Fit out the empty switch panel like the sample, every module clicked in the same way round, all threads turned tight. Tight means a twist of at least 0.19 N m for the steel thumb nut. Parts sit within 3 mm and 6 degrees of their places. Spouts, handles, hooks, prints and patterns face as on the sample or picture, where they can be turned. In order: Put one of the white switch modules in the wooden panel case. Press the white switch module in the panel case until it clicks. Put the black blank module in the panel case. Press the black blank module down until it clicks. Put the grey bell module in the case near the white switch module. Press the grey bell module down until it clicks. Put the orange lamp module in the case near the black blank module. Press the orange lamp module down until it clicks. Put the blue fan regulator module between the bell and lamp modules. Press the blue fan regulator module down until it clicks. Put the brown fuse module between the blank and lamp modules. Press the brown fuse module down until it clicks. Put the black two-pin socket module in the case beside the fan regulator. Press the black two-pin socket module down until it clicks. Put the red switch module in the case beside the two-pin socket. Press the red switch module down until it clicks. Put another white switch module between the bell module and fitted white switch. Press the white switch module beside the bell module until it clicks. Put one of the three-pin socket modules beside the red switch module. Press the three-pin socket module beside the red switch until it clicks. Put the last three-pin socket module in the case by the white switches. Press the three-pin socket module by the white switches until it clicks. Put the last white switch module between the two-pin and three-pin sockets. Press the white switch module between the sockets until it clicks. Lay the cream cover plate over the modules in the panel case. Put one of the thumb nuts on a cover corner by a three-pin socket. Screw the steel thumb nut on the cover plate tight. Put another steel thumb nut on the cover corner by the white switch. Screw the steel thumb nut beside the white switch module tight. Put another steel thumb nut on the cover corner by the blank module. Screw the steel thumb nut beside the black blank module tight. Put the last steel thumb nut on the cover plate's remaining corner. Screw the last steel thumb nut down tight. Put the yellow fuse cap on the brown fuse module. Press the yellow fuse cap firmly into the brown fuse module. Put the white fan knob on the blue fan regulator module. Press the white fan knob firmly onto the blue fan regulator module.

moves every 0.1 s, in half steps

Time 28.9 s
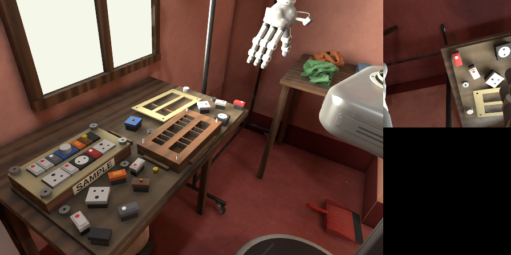C534 R581571480500600500425500434152t500408676i530590678m500590678r470590678e598434410

hold
Ri500503499r500503499
Ri500513494r500513494
Ri500520490r500520490
Ri500528482r500528482
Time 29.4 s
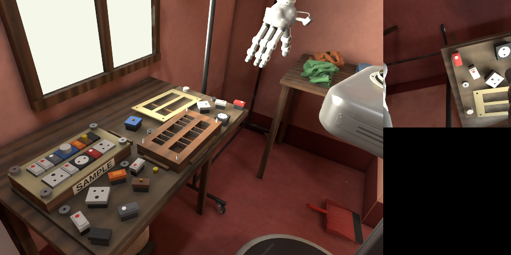C534 R581571480500600500425500434152t500408676i530605672m500590678r470605672e598434410

Ri500522485r500522485
Ri500515489r500515489
Ri500508494r500508494
hold
hold
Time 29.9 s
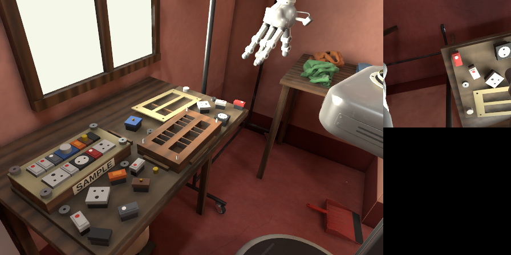C534 R581571480500600500425500434152t500407676i530624657m500590678r470624657e598434410

R500504500
R500516500e500516500
R500532500e502534499
R500546500e500544500
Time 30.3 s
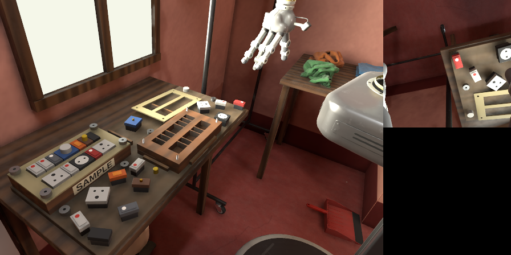C534 R581576480500600500425500434152t500407676i530623658m500590678r470623658e598438410

R500552500e497546505
R500548500e498544504
R500542500e500540500
R500538500e500540500
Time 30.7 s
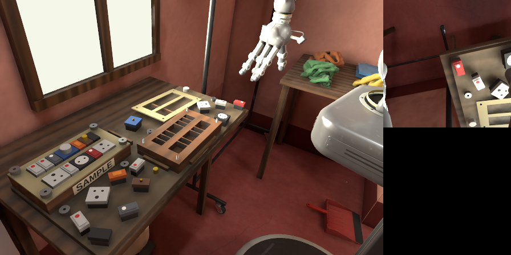C534 R581586480500600500425500434152t500407676i530623658m500590678r470623658e597448411

R500538500e500540500
R500538500e502540499
R500536500e502540496
R500528500e504538492
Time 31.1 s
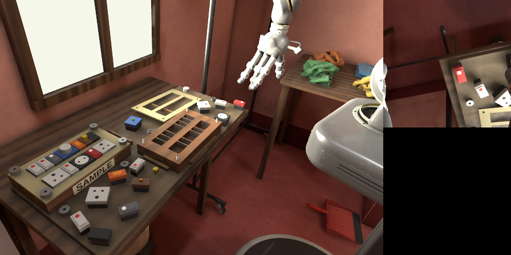C534 R581594480500600500425500434152t500407676i530623658m500590678r470623658e597456411

R500514500e502522493
hold
hold
hold
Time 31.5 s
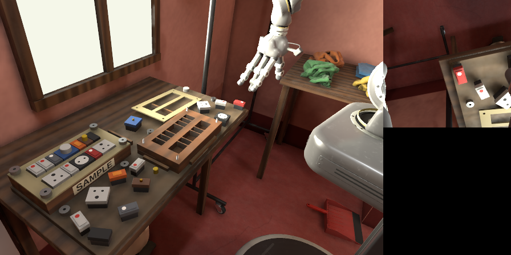C534 R581596480500600500425500434152t500407676i530623658m500590678r470623658e598459410

hold
R496500495t500502500m500498500
R492500491t500511500m500489500
R483500483t500512500m500488500
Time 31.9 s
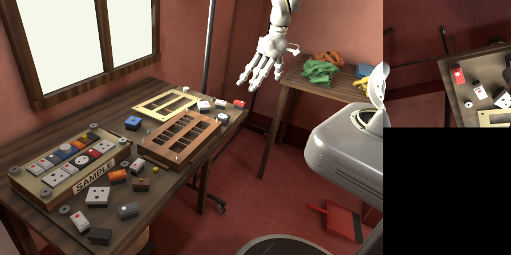C534 R579596479500600500425500434147t500414677i530623658m500583679r470623658e598459409

R477500475t500511499m500489499
R468500467t500508499m500490499
R460500460t500507500m500489500
R454502452t500507500m500488500
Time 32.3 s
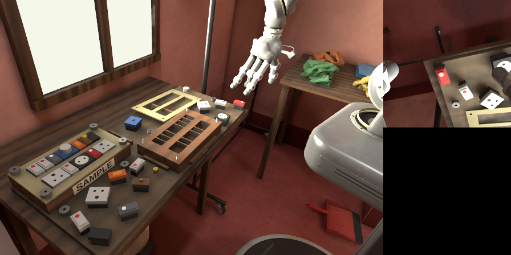C534 R573596472500600500425500434125t500423676i530623658m500571678r470623658e596457406

R449500446t500507500m500488500
R444500440498498501500t500507500m500488500
R439500434t500507500m500488500
R432500429t500508499m500488500
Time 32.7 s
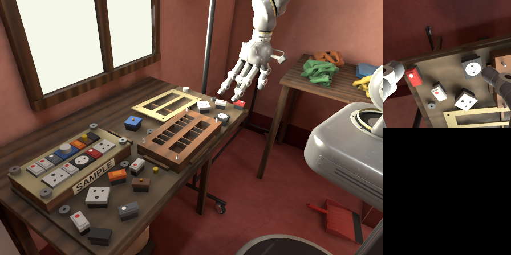C534 R559596457500600500425500434101t500431676i530623658m500555678r470623658e594455399

R429500424t500509499m500488500
R423500421t500509500m500488500
R421500417498498501500t500509500m500488500
R418500414t500510500m500488500
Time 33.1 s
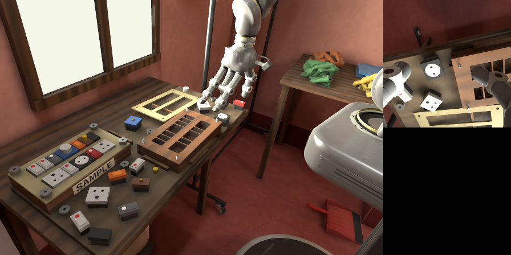C534 R544596442500600500425500433080t500440676i530623658m500543678r470623658e590454393

R416500411t500510500m500488500
R413500408t500510500m500488500
R412500407498498501500t500512500m500495500
R409500406t500512500m500495500
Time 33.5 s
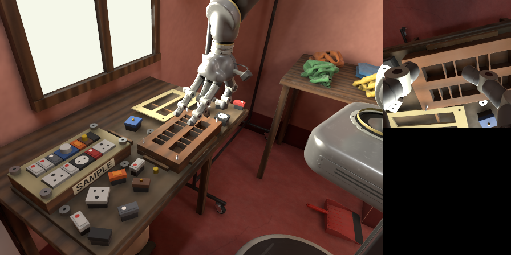C534 R523596419500600499426499433054t500453676i530623658m500530678r470623658e584455388

R409500406t500512500m500496500e459510474
R409500403t500512500e455512472
R409500403498498504500t500512500m500498500e454516475
R411500405t500503499i500501499m500494498r500501499
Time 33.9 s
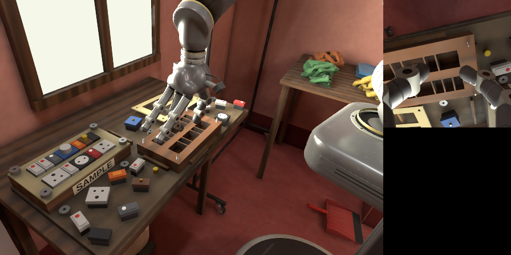C534 R505596400499600499426499432039t500464676i530623658m500527678r470623658e574458382

R412500407t500514496i500498501m500478492r500498501
R412500409t500503500i500501499m500499500r500501499
R414500410498498501500t500512497i500500499m500487496r500500499
R417498413t500500502i500505496m500513504r500505496
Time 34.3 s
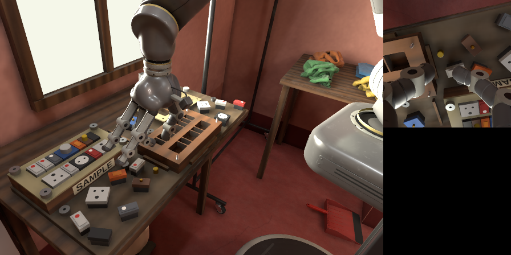C534 R483596377499600499427498432018t500474674i530620662m500515675r470620662e563464376

R419498416
R423500421i500503497r500503497
R426500424i500504496r500504496
R432500429i500504496r500504496
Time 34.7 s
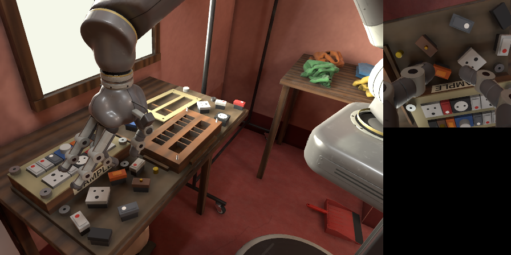C534 R466596360499600499427498432032t500472676i530620661m500526678r470620661e551472370

R436500433498498504500i500505496r500505496
R443500438
R448504445i500504496r500504496
R454520452i500501498r500501498
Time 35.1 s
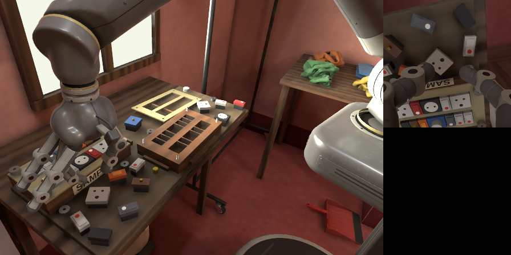C534 R454596347498600498428497431032t500471676i530624657m500527678r470624657e543480364

R459540459e463548470
R467558465
R473566470i500501500r500501500
R482558484i500500501r500500501
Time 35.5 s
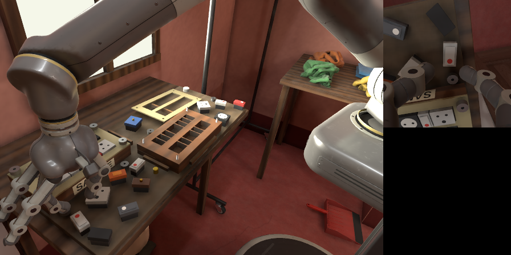C534 R447609339498600498428497431032t500472676i530626656m500527678r470626656e535492358

R488544492i500500501r500500501
R496522495
hold
hold
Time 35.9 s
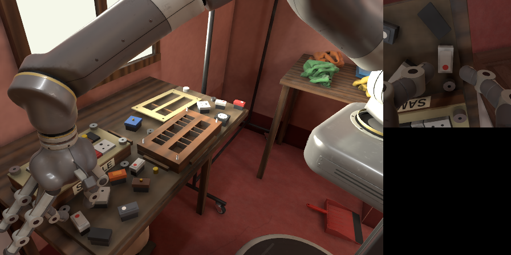C534 R446614338497600498428497431032t500472676i530624658m500527678r470624658e532496357

Ri500501499r500501499
R498500501
hold
R500502500
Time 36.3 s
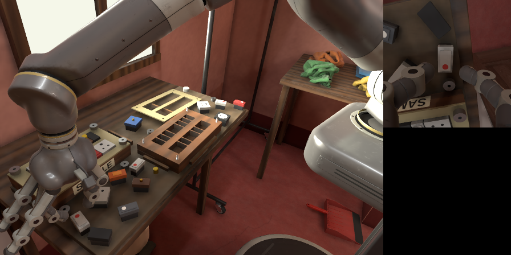C534 R446614338497600498428496431032t500472676i530623658m500527678r470623658e532496357

R501506502500498500500i500502498r500502498
R501512502500496500500
R500522503500496500500
R500528503500496500500
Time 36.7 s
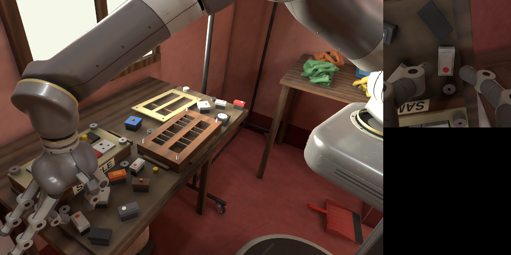C534 R446617339497600498429497429032t500472676i530623659m500527678r470623659e531497358

R501532502
R500530500
R500524500
R500516500
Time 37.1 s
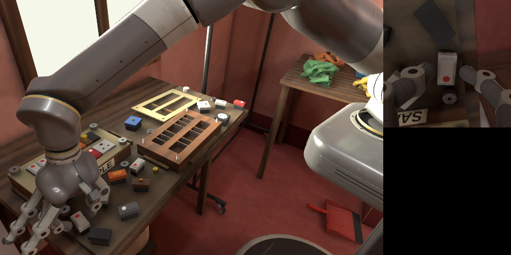C534 R446623339498600498430497429032t500472676i530623659m500527678r470623659e530501358

R503508500
hold
R500498500
hold
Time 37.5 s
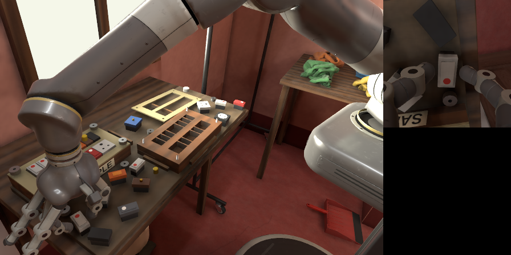C534 R446624339497600498430497429032t500472676i530623659m500527678r470623659e529501358

Rt500505500i500502498m500496500r500502498
hold
Rt500506500m500496500
Rt500505500m500496500
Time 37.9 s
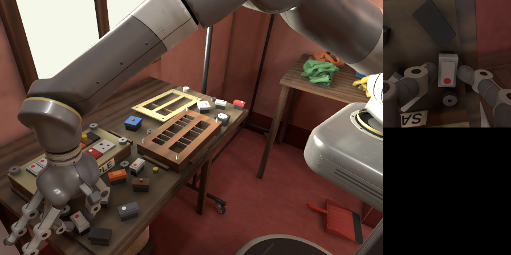C534 R446624339497600498430497429024t500476676i530622660m500523678r470622660e529501358

Rm500496500
Rt500504499m500495499
Rt500510496i500499500m500485494r500499500
Rt500517493i500496504m500475489r500496504
R501498502t500518492i500493506m500474488r500493506
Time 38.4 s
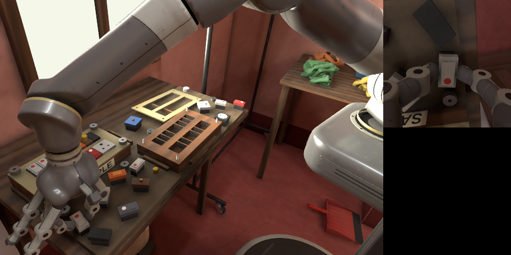C534 R446624339497600498430497429019t500479676i530618662m500521677r470618663e529501358

R503484503t500519492i500493505m500473488r500493505
R505468509i500493505r500493505
R514450527499498498500t500518493i500493505m500472488r500493505
R526442551497496497500i500493505r500493505
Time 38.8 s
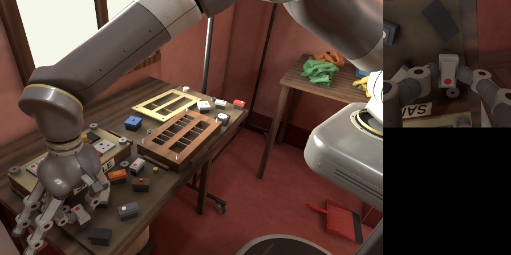C534 R448617341498600497430497428018t500479675i530611668m500521677r470611668e532496360

R537446578497494497500
R549460596497492497500i500497502r500497502
R557478613497490497500i500501499r500501499
R561494623496490495500
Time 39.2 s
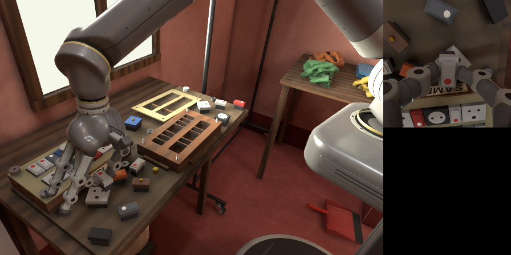C534 R458609362499600496435496424018t500479675i530606672m500521677r470606672e540484372

R564500628498490494500i500501499r500501499
R566500629498490494500i500497502r500497502
R563500624497490497500
R560500619497490497500e528486554
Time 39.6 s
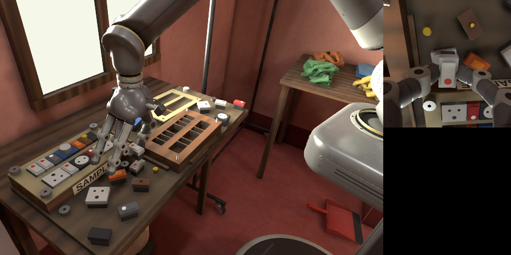C534 R472609389502600493441496419018t500479675i530605672m500521677r470605672e548478388

R551502605499490496500
R543502589499492496500i500501499r500501499
R533504563
R521504542500498497500
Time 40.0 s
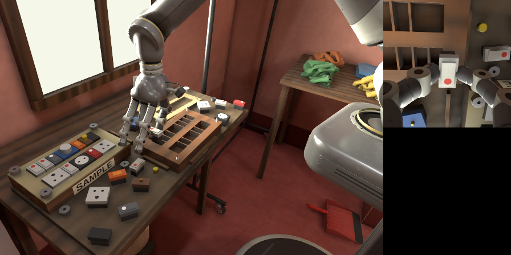C534 R481609409505600492446496416018t500479675i530604672m500521677r470604672e552477397

R509502518i500498501r500498501
hold
Ri500496502r500496502
R500500500
hold
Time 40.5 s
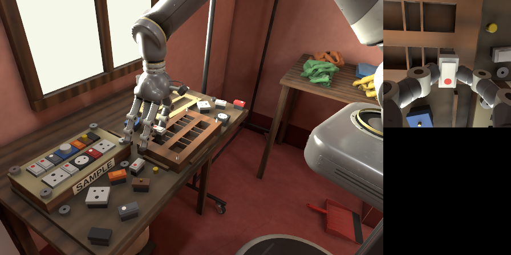C534 R483609412505600492446496416018t500479675i530602673m500521677r470602673e552477398

Ri500497501r500497501
hold
Ri500497501r500497501
R500502500i500496502r500496502
R502508499498498501500
R503514500500498503500
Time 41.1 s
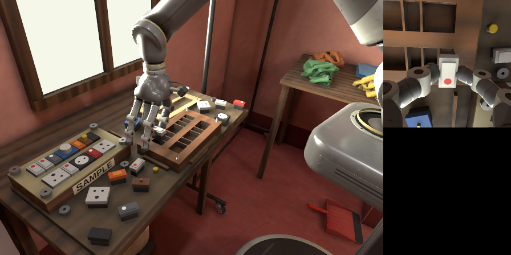C534 R483610411505600492447496416018t500479675i530596676m500521677r470596676e552478398

R501518502500500503500
R500518500498500501500
R498514501
R498508501
